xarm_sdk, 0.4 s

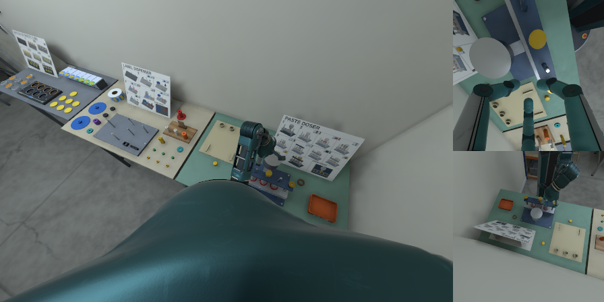R 405 -204 248, -1 0 -100, -12 99 0, 35, tips 0 -26 152, 22 13 152, -22 13 152. Base. Camera 97 -9 902, 48 -6 -87, -12 -99 0
arm.set_servo_cartesian([404.8, -204.3, 247.9, 179.9, -0.4, -173.0])
arm.set_gripper_position(201)
arm.move_thumb(0.0, -25.8, 152.3)
arm.move_index(22.1, 12.7, 152.0)
arm.move_middle(-22.5, 13.0, 152.3)
base.move(0.0, 0.0, 0.0)

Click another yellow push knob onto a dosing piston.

arm.set_servo_cartesian([465.7, -144.0, 201.5, 179.7, 0.3, -168.2])
arm.set_gripper_position(207)
arm.move_thumb(0.0, -26.0, 152.3)
arm.move_index(23.0, 13.1, 152.3)
arm.move_middle(-22.7, 13.4, 152.5)
